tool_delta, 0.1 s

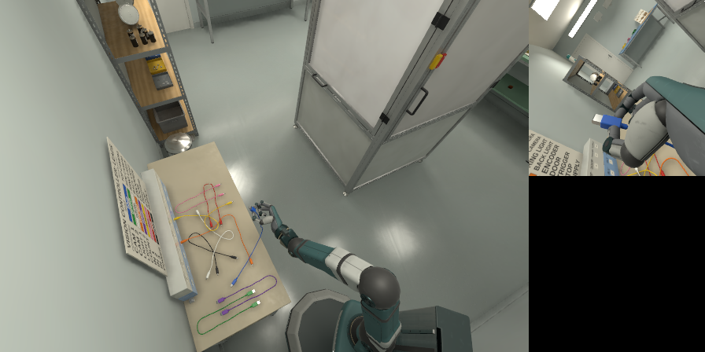R -45 924 424, -98 -6 20, 19 15 97, 4, tips 17 33 107, 18 59 109, 7 45 62. Base. Camera 1283, 1 84 54, 100 -1 0

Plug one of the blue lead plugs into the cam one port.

R492499502500498499496t501513493i503486492m500500500 B500500500
